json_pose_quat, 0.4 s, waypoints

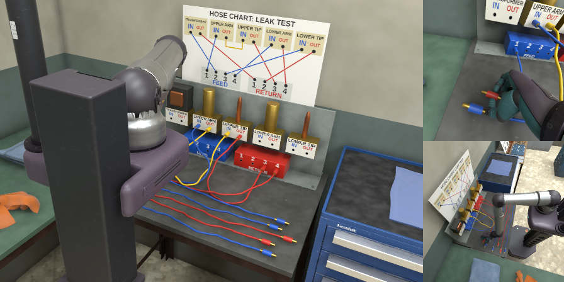R 488 284 -2, 13 42 -90, 95 -32 -2, 8, tips 18 30 107, 18 62 108, 6 44 74, -10 40 66, -21 39 59. Base. Camera -553 -469 802, 80 36 -47, 44 -90 5
{"arm": {"position": [0.488, 0.284, -0.002], "rotation": [0.137, -0.792, -0.568, -0.178], "gripper": 0.008, "thumb": [0.018, 0.030, 0.107], "index": [0.018, 0.062, 0.108], "middle": [0.006, 0.044, 0.074], "ring": [-0.010, 0.040, 0.066], "little": [-0.021, 0.039, 0.059]}, "base": [0.000, 0.000, 0.000]}

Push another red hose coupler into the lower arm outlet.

{"arm": {"position": [0.489, 0.283, -0.003], "rotation": [0.134, -0.791, -0.569, -0.181], "gripper": 0.000, "thumb": [0.017, 0.034, 0.105], "index": [0.019, 0.055, 0.106], "middle": [0.006, 0.044, 0.073], "ring": [-0.010, 0.040, 0.065]}}
